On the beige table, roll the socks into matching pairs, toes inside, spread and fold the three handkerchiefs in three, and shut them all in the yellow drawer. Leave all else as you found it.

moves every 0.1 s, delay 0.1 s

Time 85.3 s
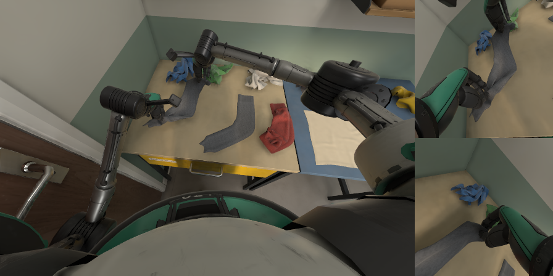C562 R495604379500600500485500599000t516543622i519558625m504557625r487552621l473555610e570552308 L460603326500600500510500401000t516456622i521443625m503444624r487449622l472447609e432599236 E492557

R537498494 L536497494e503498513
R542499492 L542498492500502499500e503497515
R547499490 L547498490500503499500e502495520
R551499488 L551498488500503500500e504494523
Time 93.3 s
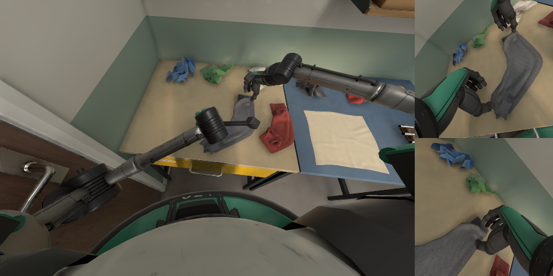C562 R550611365500600500477500597042t515518624i521575625m504575625r487575621l472578610e614546282 L506609317500600500506500400042t515481624i521425625m504424625r487424622l473422610e432590262 E492557

L500500500
hold
hold
R494499492500493500500 L483500498500501500500
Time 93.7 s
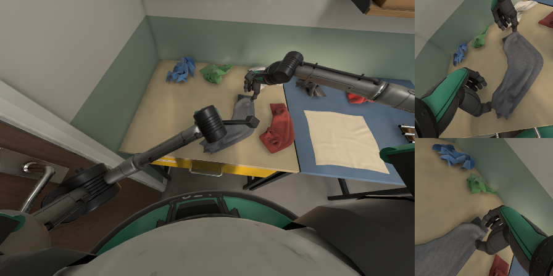C562 R550611365500600500477500597042t515518624i521575625m504575625r487575621l472578610e614545281 L505609317500600500506500400042t514481624i521425625m504424625r487424622l473422610e432590262 E492557

R489499485500487500500r500501500 L466500495
R486499481501484500500 L457501494500502500500e458495484
R487500481500483500500 L458501494e459492484
R499498500500501500500 L500499498500500499500 B500500500
